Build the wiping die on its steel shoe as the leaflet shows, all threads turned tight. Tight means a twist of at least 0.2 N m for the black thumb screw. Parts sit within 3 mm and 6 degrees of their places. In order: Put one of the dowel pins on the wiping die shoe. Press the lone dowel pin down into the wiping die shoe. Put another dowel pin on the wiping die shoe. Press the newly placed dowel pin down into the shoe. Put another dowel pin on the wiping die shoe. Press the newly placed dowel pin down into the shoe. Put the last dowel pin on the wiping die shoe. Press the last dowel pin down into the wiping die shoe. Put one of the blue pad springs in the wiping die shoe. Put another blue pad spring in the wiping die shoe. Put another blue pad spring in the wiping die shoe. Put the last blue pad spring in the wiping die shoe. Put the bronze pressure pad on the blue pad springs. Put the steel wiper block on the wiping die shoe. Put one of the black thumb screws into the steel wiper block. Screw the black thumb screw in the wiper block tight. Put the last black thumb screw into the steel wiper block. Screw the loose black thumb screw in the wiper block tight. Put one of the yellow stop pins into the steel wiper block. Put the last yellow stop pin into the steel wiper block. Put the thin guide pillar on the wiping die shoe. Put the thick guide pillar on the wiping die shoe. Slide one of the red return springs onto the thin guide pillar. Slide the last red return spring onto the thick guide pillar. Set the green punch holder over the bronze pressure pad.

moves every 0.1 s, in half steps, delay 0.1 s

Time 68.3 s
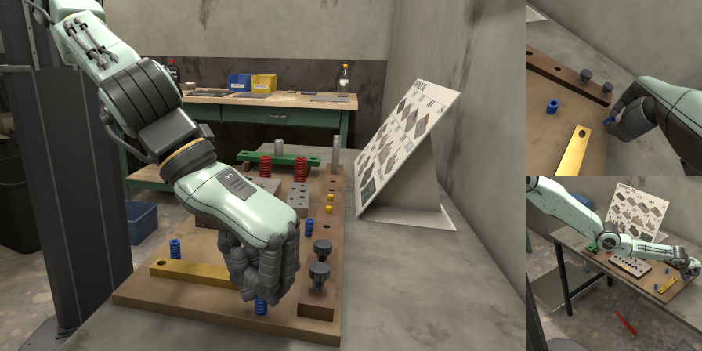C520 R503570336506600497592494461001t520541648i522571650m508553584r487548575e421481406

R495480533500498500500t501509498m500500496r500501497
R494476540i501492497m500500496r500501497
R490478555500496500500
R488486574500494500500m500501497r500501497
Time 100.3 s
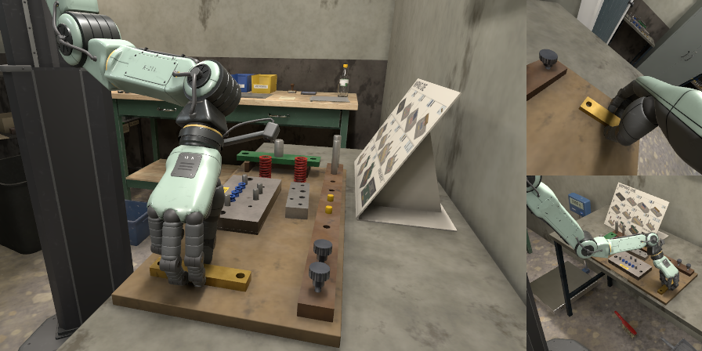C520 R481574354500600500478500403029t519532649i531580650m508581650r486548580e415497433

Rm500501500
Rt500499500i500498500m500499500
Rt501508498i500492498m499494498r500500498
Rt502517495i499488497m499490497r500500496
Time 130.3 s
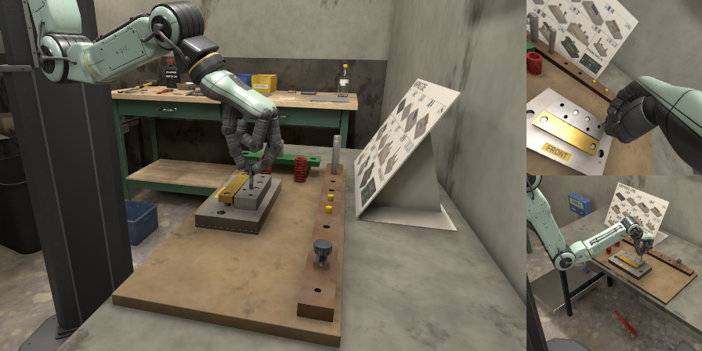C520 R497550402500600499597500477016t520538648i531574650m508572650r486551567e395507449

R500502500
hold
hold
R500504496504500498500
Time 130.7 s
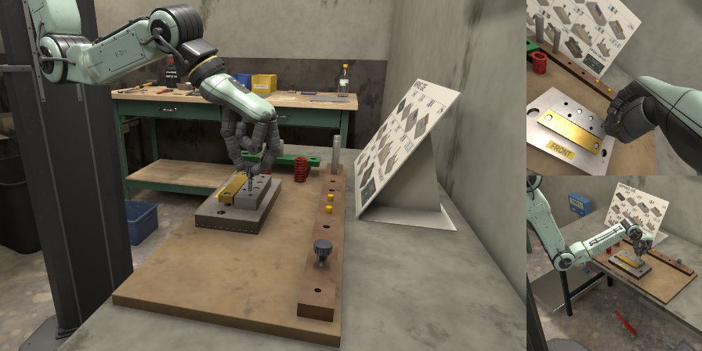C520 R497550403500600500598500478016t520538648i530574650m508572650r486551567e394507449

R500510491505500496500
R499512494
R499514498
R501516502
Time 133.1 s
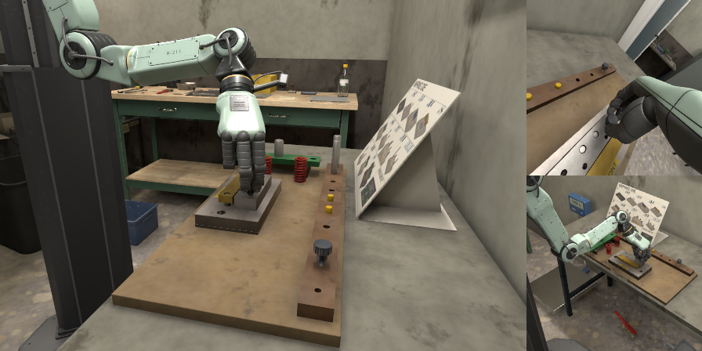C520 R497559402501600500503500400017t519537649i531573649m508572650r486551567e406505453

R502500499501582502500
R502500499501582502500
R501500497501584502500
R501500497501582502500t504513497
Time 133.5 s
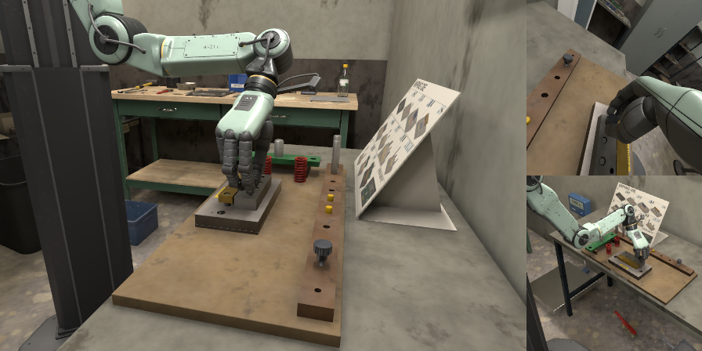C520 R497559402501600499444500417017t518537648i531573649m508572650r486551567e424497450

R501500497503578501500
R501500497503574501500
R501500497503568501500t503512497
R499498498503540501500t502506499i499498500m500497499
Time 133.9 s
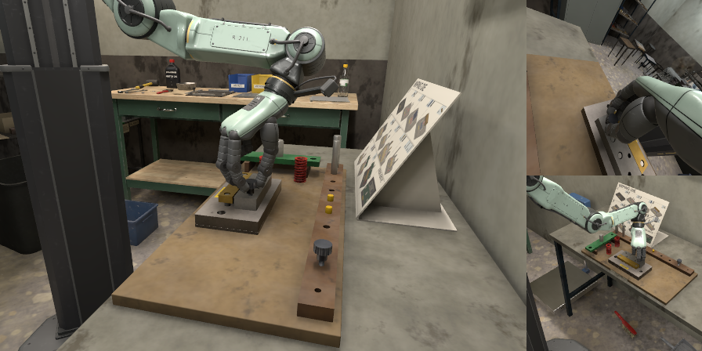C520 R497559402501600499408500462017t519537649i531574649m508572650r486551567e442483443

R498496496503500501500t499500500i500499500m500500501
R499496498501464502500t500499500i500501500m500501500
R499498498500440500500
R499500498502426499500t500499500i500501500m500501499
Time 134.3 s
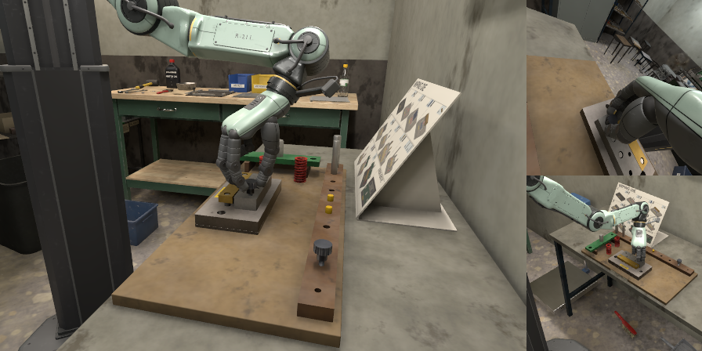C520 R497558402500600500411500455020t519535649i531575650m508574651r486551567e443482442

R500500500500420500500i500502500m500501500
R498502501500418500500t500495499i500506500m500506499r500499501
R498502501499416498500i500505500m500508499r500498506
R498502501499418498500m500506499r500498509
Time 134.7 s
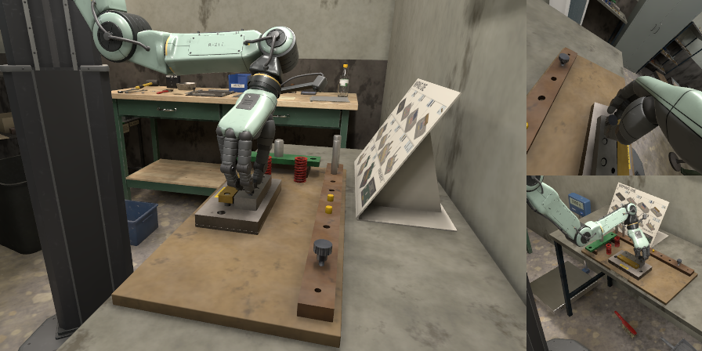C520 R497558402500600501453500412027t519532649i531578650m508578650r487551568e427495449

R498502501499420498500t501500500m500502500r500498509
R498502501499420498500r500499506
R498502501499424498500i500501501r500500504
R500502500500428500500i500501500r500500502
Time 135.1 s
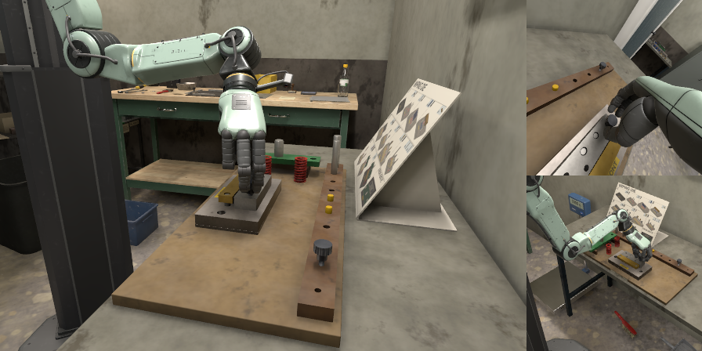C520 R497558402500600500513500401031t520531648i531580650m508582649r487548578e408504453

R500502500500432500500
R500502500501436497500
R500502500501438497500
R500502500501442497500
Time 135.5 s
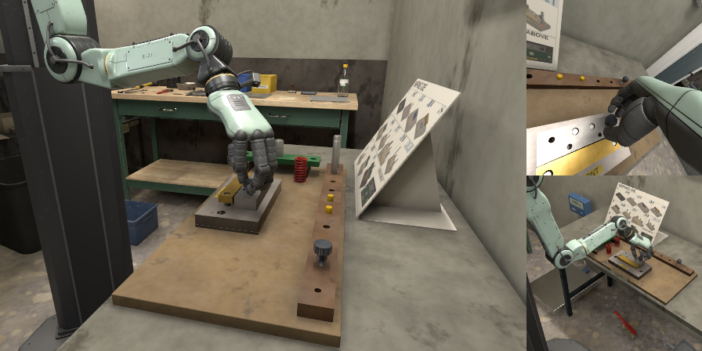C520 R497558402499600499565500424031t520531648i531581650m508581649r487548579e394507454

R500502500502444499500
R500502500502446499500
R500500500502446499500
R500500500502446499500
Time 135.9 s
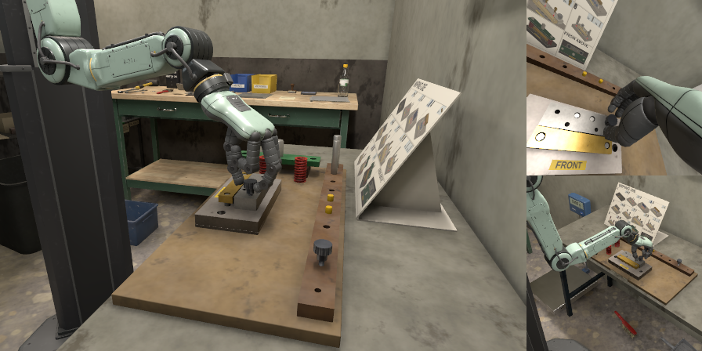C520 R497558402500600499588500453031t520531648i531581650m508581649r487548579e392508453

R499500498502444499500
R499502498502442499500
R500500500500440500500
R500500500501438502500
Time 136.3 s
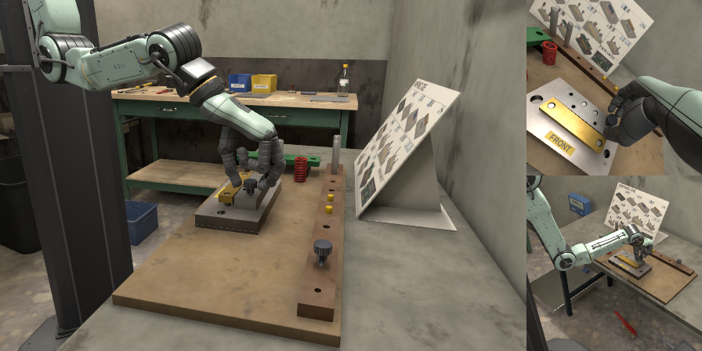C520 R497558402501600500600499495031t520531648i531581650m508581649r487548579e395507448

R500500500501434502500
R500500500502428499500
R499500498503424501500
R501500497501420502500
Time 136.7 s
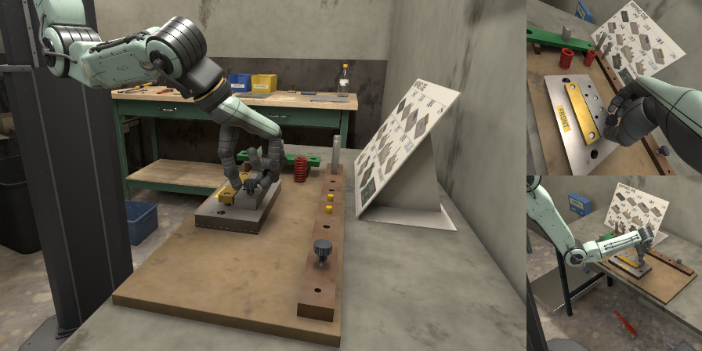C520 R497558402500600500585500552031t520531648i531581650m508581649r487548579e407501436

R502500499501418502500
R500500500501416502500
R500498500501416502500
R500498500501420502500
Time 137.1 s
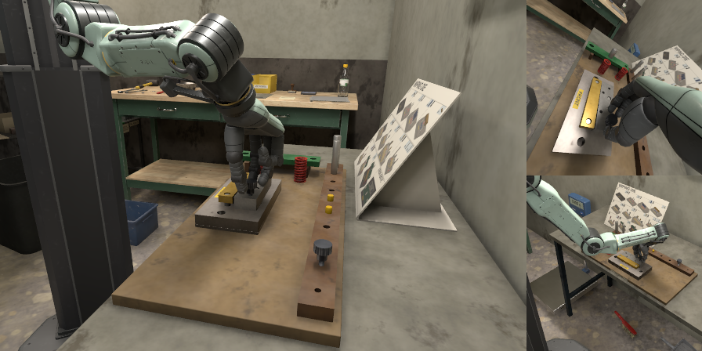C520 R497558402501600500545500590031t520531648i531581650m508581649r487548579e419493427

R498498501499424503500t500503500i500496500m500496500
R498500501499430503500t500504500
R501498502501454502500i500496500m500496500
Rt500503500i500496500m500496500
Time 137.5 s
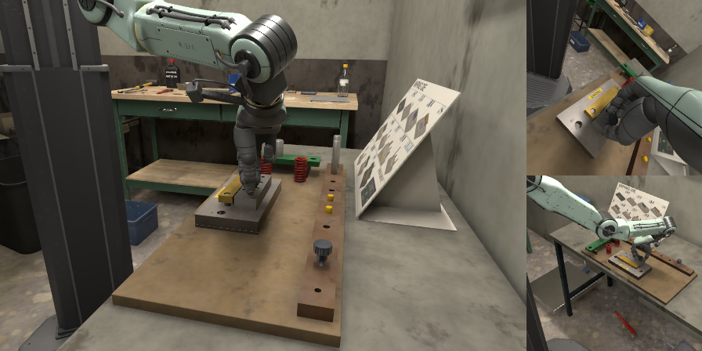C520 R497558402500600501492499600025t520534648i531578650m508578649r487548579e435479419

R498498501498498501500t500503500i500496500m500496500
Rt499500500i500496500m500496500
Rt500498500i499500500m500496500
R500502500500502500500t501503499i499499499m500499499
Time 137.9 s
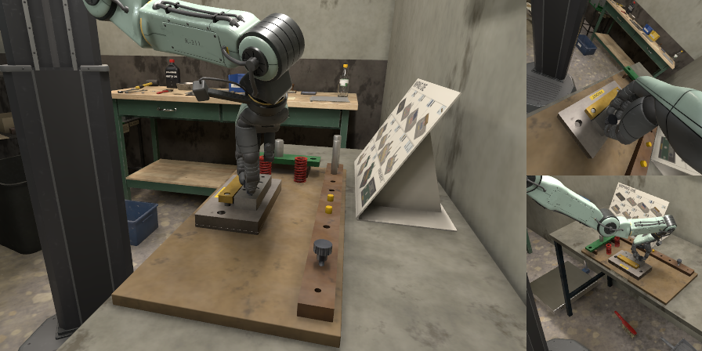C520 R497558402500600500489500599021t519535648i531574650m508574650r487548579e438477419

R500502500500522500500t501509498i499497499m500498498r500500497
R499500498500550500500t501508499m500499499r500500496
R499500498500568500500m500498499
R497500499500574500500t501507498i499496499m500497499r500500497
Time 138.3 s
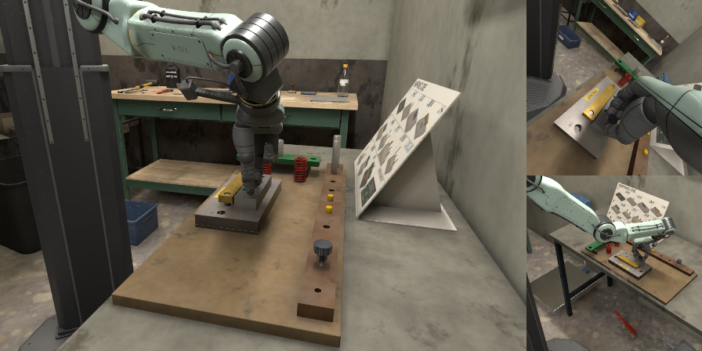C520 R497558402500600500514500599019t519537648i531574650m508574649r487548576e432482420

R498500501500578500500t501508498i499495499m500496499r500500497
R498502501499582498500t502509497i499494498m500495498r500500497
R500500500499582498500r500501497
R500500500499582498500t502510497r500501497
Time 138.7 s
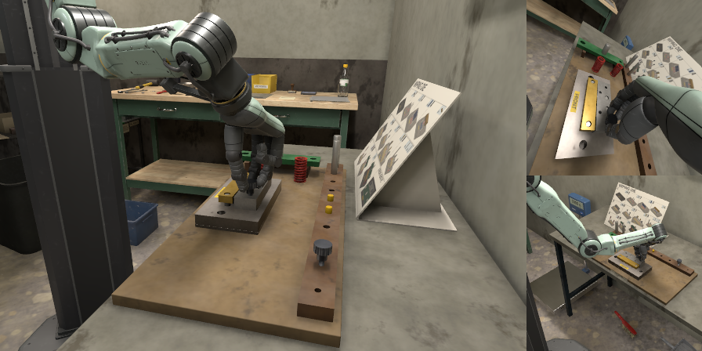C520 R497558402499600500567501574018t519537648i531574650m508574649r487548573e416495428

R500500500499580498500r500501497
R500500500499576498500t502510498r500501497
R500500500499572498500
R500500500499566498500
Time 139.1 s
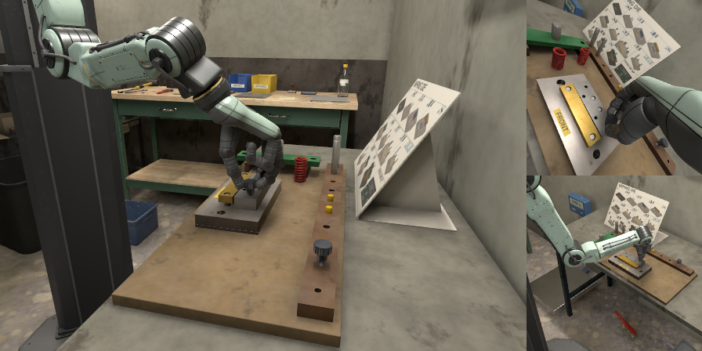C520 R497558402500600500597500524018t519537648i531574649m508573649r487550569e402504440

R500500500499562498500r500502499
R500500500500560500500
R500500500498558501500
R500500500498556501500
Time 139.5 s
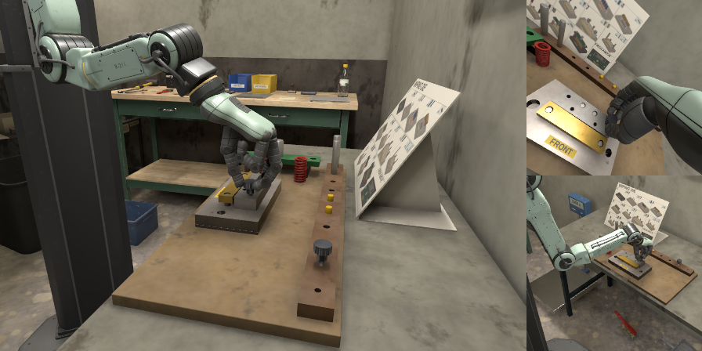C520 R497558402500600501597500476018t519537648i531574649m508573649r487552568e395507449

R500500500499554498500
R500500500499554498500
R500500500500556500500
R502500499500556500500
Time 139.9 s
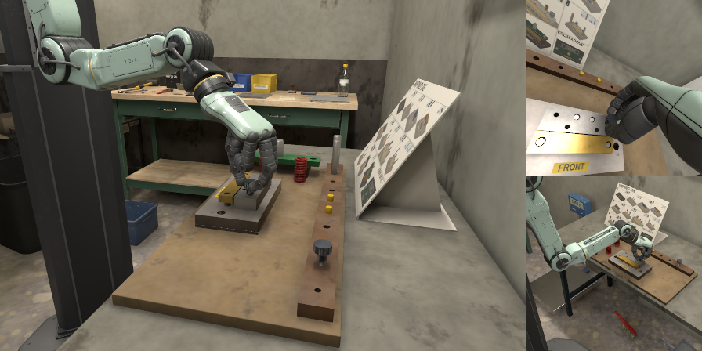C520 R497558402500600500579500439018t519537648i531574649m508573649r487552568e392508453

R502500499498556501500
R502500499498558501500
R502500499500564500500
R502500499500566500500
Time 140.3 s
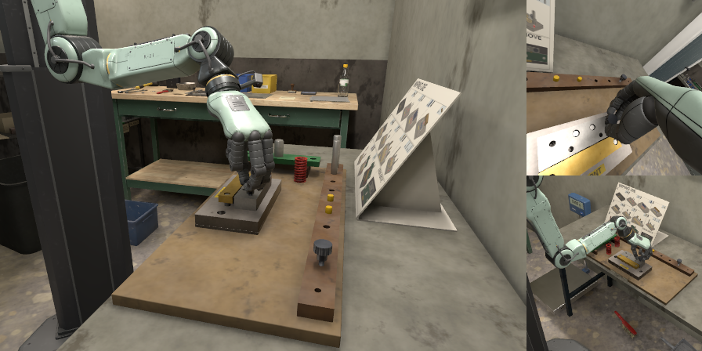C520 R497558402500600500545500411018t519537648i531574649m508573649r487552568e396507454

R502500499501570502500
R502500499501576502500
R502500499501580502500t503511497m499497499
R502500499501584502500
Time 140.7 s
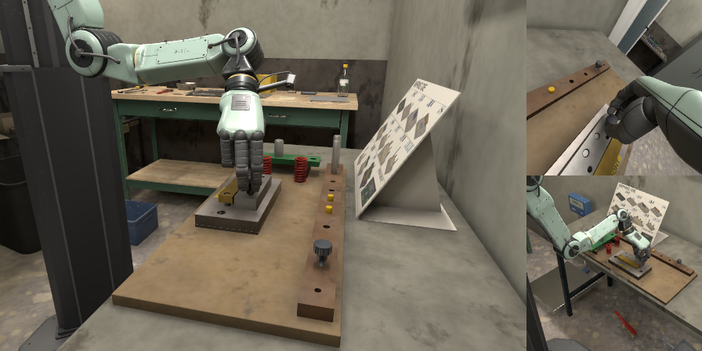C520 R497558402501600500491500400018t519537648i531573649m508573649r487552568e409503453

R501500497501586502500
R501500497501586502500
R499498498503582501500
R499498498503578501500
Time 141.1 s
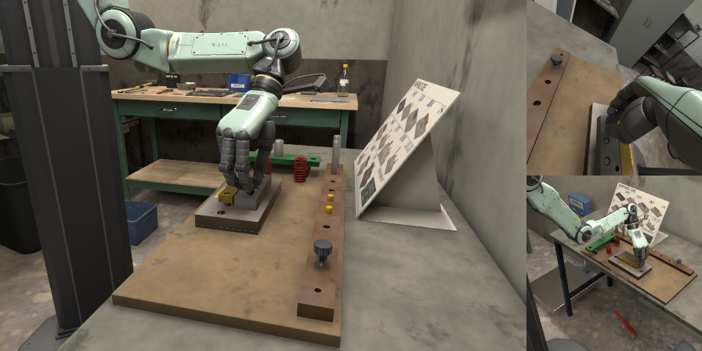C520 R497558402501600499433500426018t519537648i531574649m507573649r487552568e429494449

R499498498503574501500
R499498498503570501500
R499498498503546501500t502505499i500497500m500498500
R499500498503504501500t500501500i500499500m500499500
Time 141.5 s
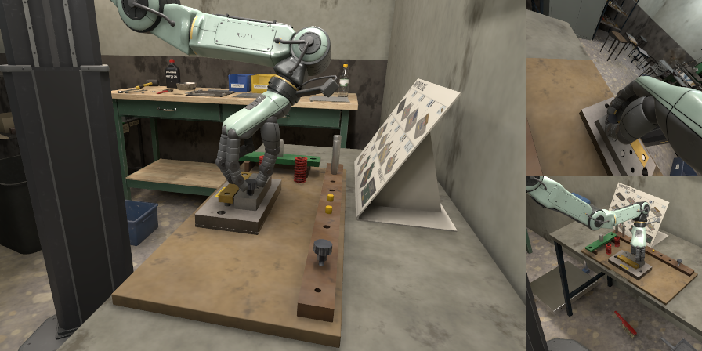C520 R497558402500600499404500470018t519537648i531574649m507573649r487552568e444481441

R499500498503466501500t500499500i500501500m500501500
R497500499502442499500
R499502498502428499500t500499500i500501500m500502500
R500502500502420499500i500502500
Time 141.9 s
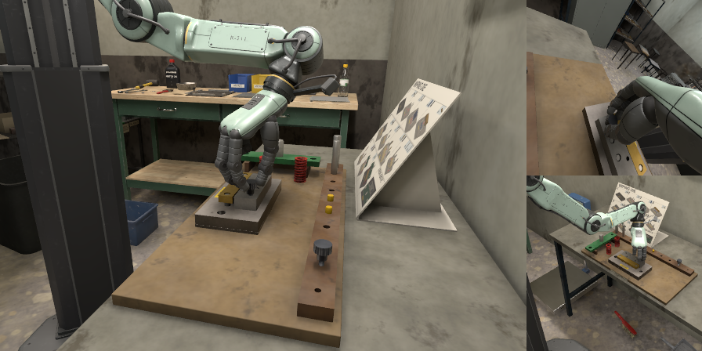C520 R497558402500600499417500444021t519535648i531575650m507575649r487552568e440485443

R498502501500418500500t500497500i500504500m500504500
R496502502500416500500
R499502503500416500500t500497500
R498502501500418500500t500499500i500502500m500502500r500499503
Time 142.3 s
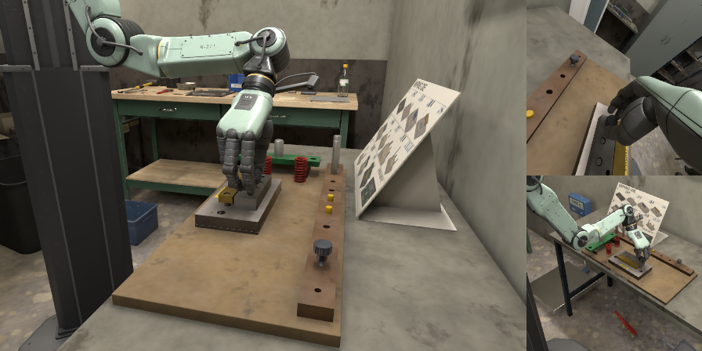C520 R497558402500600500466500406028t519532648i531578650m507578649r487552568e422498450

R498502501499420498500i500502500r500499506
R500502500499422498500m501502500r500499506
R500502500500426500500t501500500r500499506
R498502501502430499500i500501500r500498505
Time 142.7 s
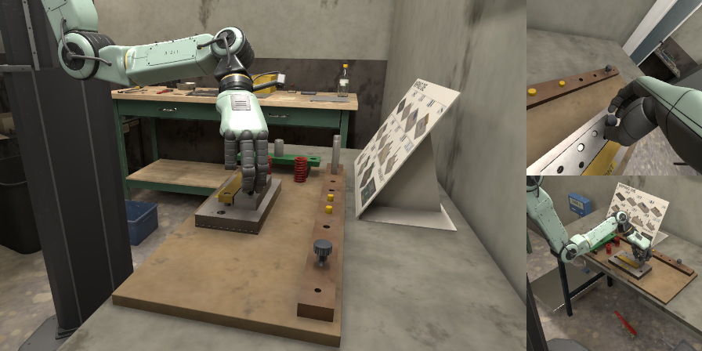C520 R497558402499600500525500403030t519531648i531580650m508580649r487551573e405505453

R498502501501434497500r500498505
R500500500501438497500
R500500500502440499500
R500502500502444499500r500500501
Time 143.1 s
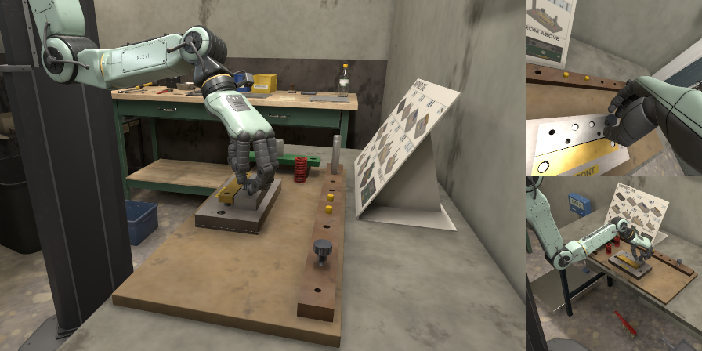C520 R497558402499600500568500426031t519531648i531581650m508581649r487549579e395507454

R500502500501444497500
R500500500501444497500
R500500500502446499500
R500500500502446499500
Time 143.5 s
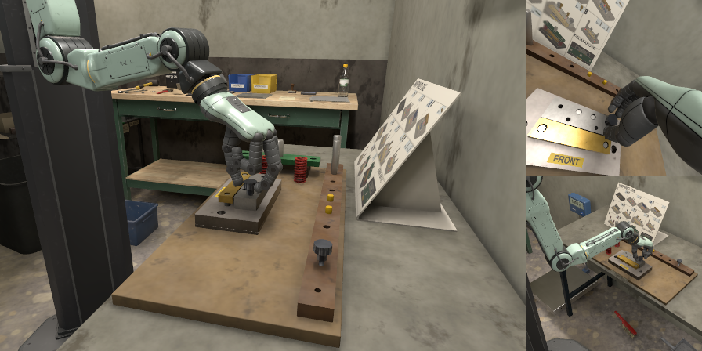C520 R497558402500600500592500462031t520531648i531581650m508581649r487549580e392507452

R500500500500442500500
R502500499500440500500
R501500497502438499500
R499500498503432501500
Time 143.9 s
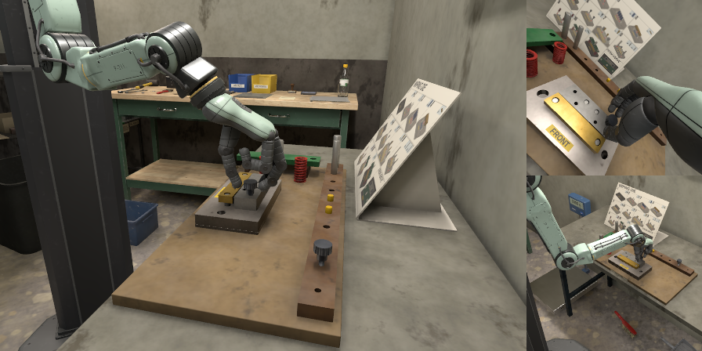C520 R497558402500600500600500505031t520531648i531581650m508581649r487549580e396506447

R500500500501428502500
R500500500500424500500
R500500500501422502500
R500498500501418502500
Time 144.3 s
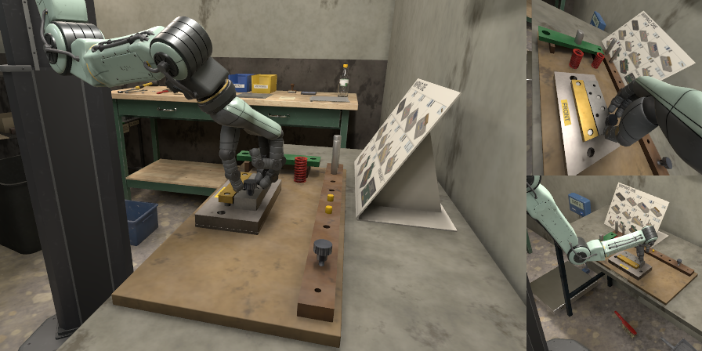C520 R497559402500600500577500564031t520531648i531581650m508581649r487549580e410499433

R500498500501414502500
R499500498501416502500
R500500500501420502500
R501498502501424502500t500504500i500497500m500497500
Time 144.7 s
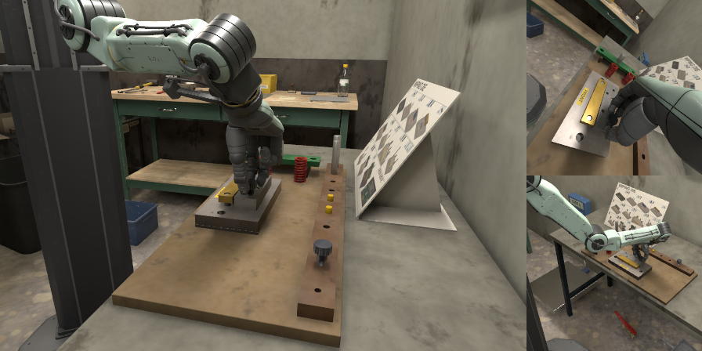C520 R497559402501600500531500595031t520531648i531581650m508581649r487549580e423490424

R498498501499430503500i500496500m500496500
R498498501499452503500t500504500
Rt500504500i500496500m500496500
Ri500496500m500496500
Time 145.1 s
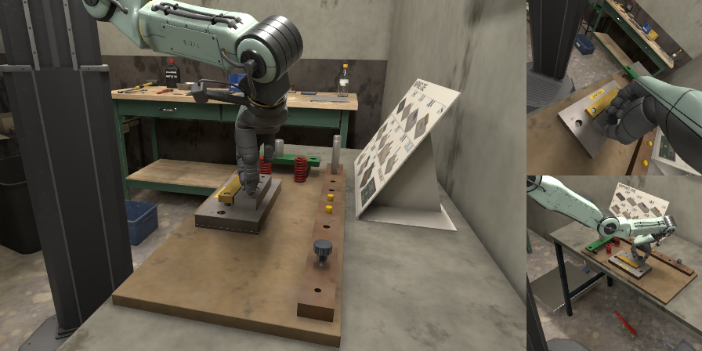C520 R497558402500600500489500599024t520535649i531577650m508577649r487549580e437477418

Rt500499500i500496500m500496500
Rt500498500i500496500m500501500
R500500500500520500500t500501500i500501500m499500500
R500500500500548500500t501507498i499499499m500498499r500500499
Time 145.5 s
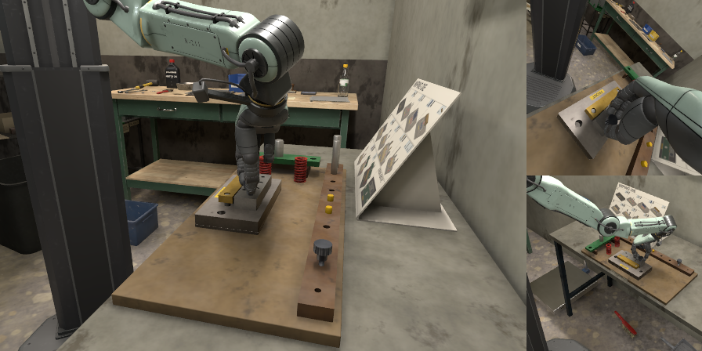C520 R497558402500600500491500600022t519534649i531574650m508575650r487549580e438477418

R499500498500566500500t501512497i499496498m500495498r500500496
R497500499500572500500t501514496i499494498m500494498
R498500501499578498500t502512497i499493498r500500496
R498500501499582498500r500500497
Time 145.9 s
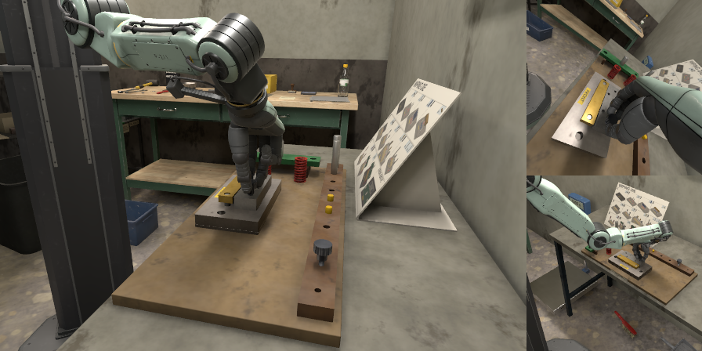C520 R497559402499600500547500588018t518537648i531574649m508574649r487549576e421492425

R498500501500582500500r500500497
R500500500500582500500r500500497
R500500500499580498500r500501497
R498500501499576498500
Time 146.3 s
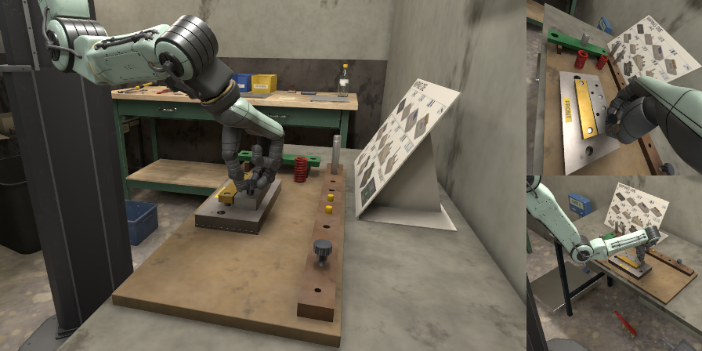C520 R497559402499600500586501551018t519537648i531574649m508573649r487549572e409500434

R500500500499572498500r500501497
R501500502499568498500
R500498500497564499500
R500498500498560501500t503512497r500501498
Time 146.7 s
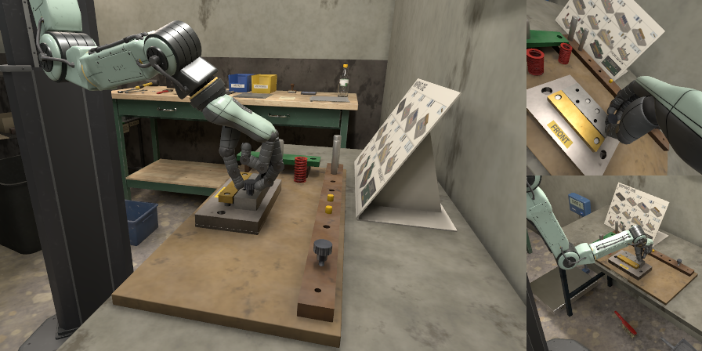C520 R497559402500600501600500500018t518537648i531574649m508573649r487550569e398506445

R501500502500558500500
R500500500499556498500
R500498500497554499500
R501498502498554501500
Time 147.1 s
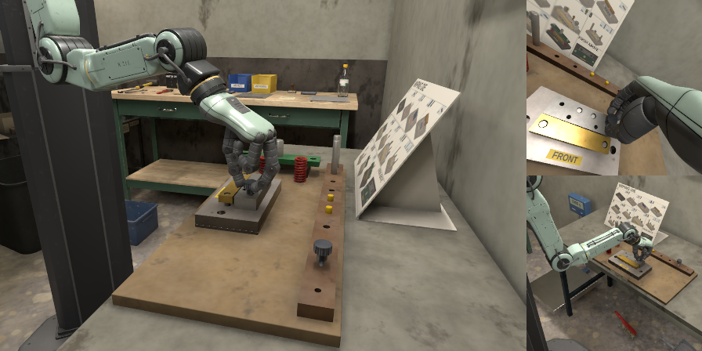C520 R497559402500600501590500457018t519537648i531574649m508573649r487551567e393507451

R503500501500554500500
R502500499500556500500
R502498499500556500500
R502498499498558501500
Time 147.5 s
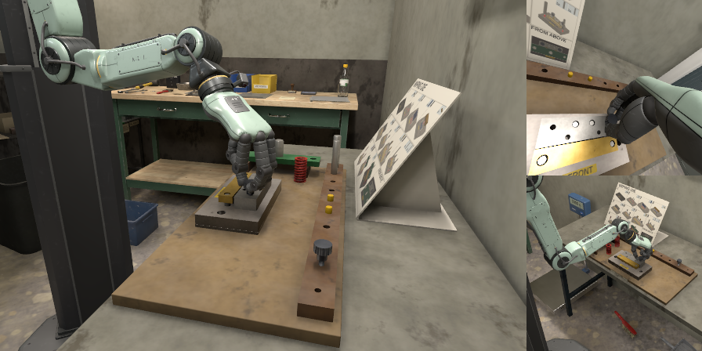C520 R497558402501600500561500421018t519537648i531574649m508573649r487551567e395507454

R502500499498562501500
R502500499501566502500
R502498499501570502500
R502500499501576502500
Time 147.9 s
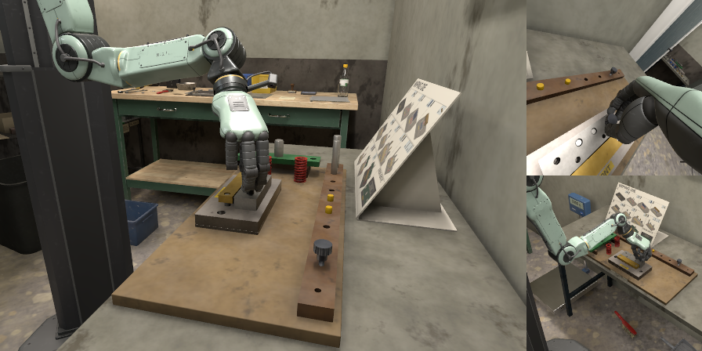C520 R497559402501600500515500401018t519537648i531574649m508573649r487551567e405505453

R502500499501580502500
R502498499501582502500
R502498499501582502500
R501498497501582502500
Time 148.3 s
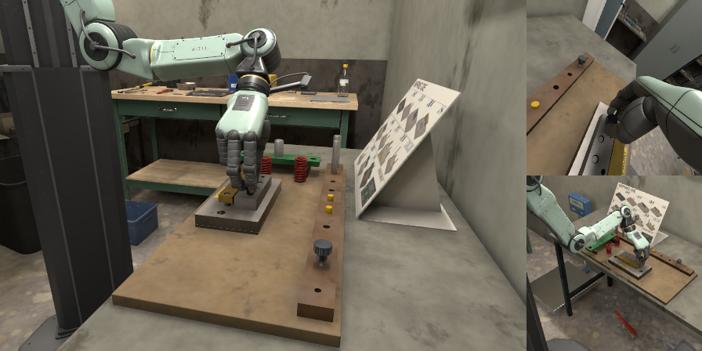C520 R497559402501600500462500408018t519537648i531574649m508573649r487551567e418500451

R501498497501582502500
R501498497503580501500
R501498497503576501500
R499498498503570501500
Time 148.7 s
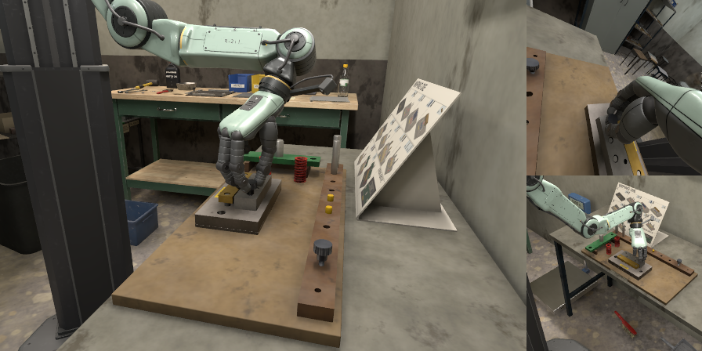C520 R497559402501600499416500446018t519537648i530574649m508573649r487551567e436488446

R499498498503552501500t502507499i500497500m500497499
R499498498503512503500t500501500i500499500m500499500
R499500498503474501500t500499500i500501500m500501500
R499500498502446499500
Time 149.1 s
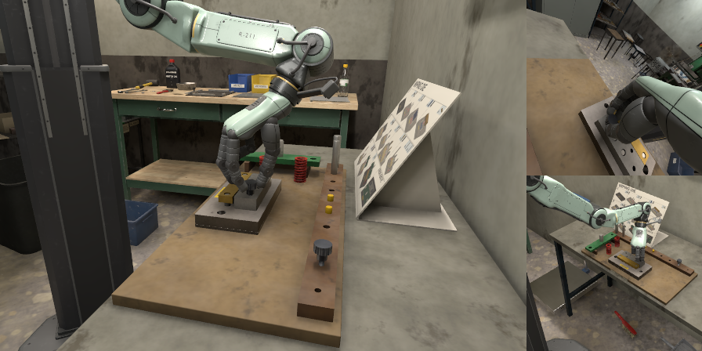C520 R497558402500600499405499467019t518536649i531574650m508574650r487551567e446479440

R499500498502430499500t500499500i500501500m500501500
R498502501500422500500i500502500m500501500
R498502501500418500500t500496500i500505500m500504500
R498502501500416500500i500504500m500505500
